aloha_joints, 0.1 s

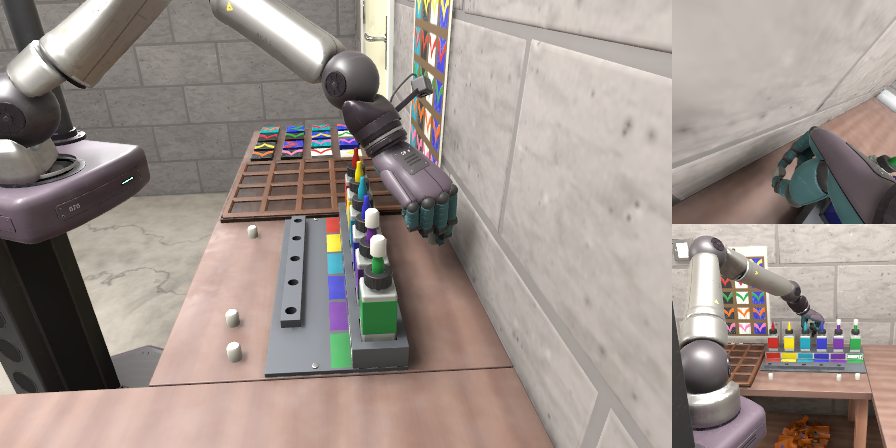R joints -35 55 -46 78 35 25 26, 721 62 50, 11 16 -98, 83 -56 0, 3, tips 15 34 124, 16 59 125, 7 44 66, -10 41 58, -21 40 53. Torso joints 595. Base. Camera 797 -510 370, -32 82 -47, 94 34 -4
[-0.617, 0.952, -0.795, 1.369, 0.612, 0.444, 0.456, 0.03, 0.015, 0.034, 0.124, 0.016, 0.059, 0.125, 0.007, 0.044, 0.066, -0.010, 0.041, 0.058, -0.021, 0.040, 0.053, 0.595, 0.000, 0.000, 0.000]

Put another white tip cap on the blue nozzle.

[-0.491, 0.741, -0.654, 1.457, 0.581, 0.439, 0.169, 0.00, 0.016, 0.046, 0.120, 0.018, 0.048, 0.122, 0.007, 0.044, 0.063, -0.010, 0.042, 0.056, -0.021, 0.041, 0.051, 0.595, 0.000, 0.000, 0.000]
